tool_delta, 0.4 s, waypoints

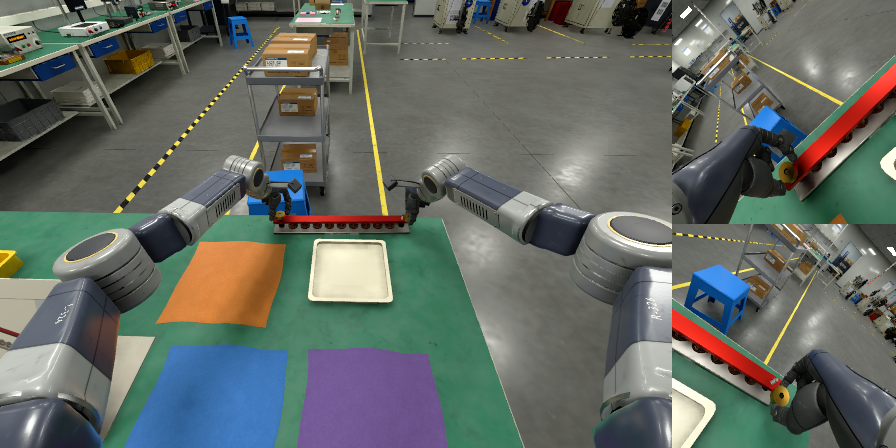R 204 538 605, 0 100 0, 2 1 100, 13, tips 15 28 124, 15 66 125, 7 45 62, -10 43 56, -22 42 51. L -162 552 631, 0 100 0, -17 -1 -99, 6, tips -4 -32 124, 32 -62 125, 7 -44 70, -10 -41 62, -22 -40 56. Base. Head 0 43. Camera 610, 0 68 73, 100 0 0

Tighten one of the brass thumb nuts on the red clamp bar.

R500500500500500500487t501510498i501491498m500499501r500500500l500500500 L500500500500500500514t518508500i483492500m500500499r500500500l500500500 B500500500 E501500
